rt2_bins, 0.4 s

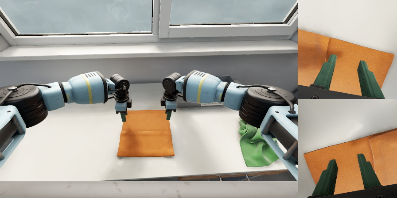R 532 -105 831, -17 0 -99, -99 -1 17, 36. L 521 133 831, -17 1 -98, 98 0 -17, 38. Base. Head 0 48. Camera 155 0 1380, 67 0 -74, 0 -100 0

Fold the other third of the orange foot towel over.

0 158 130 132 128 83 128 172 165 126 131 128 83 126 167 128 128 128 128 128
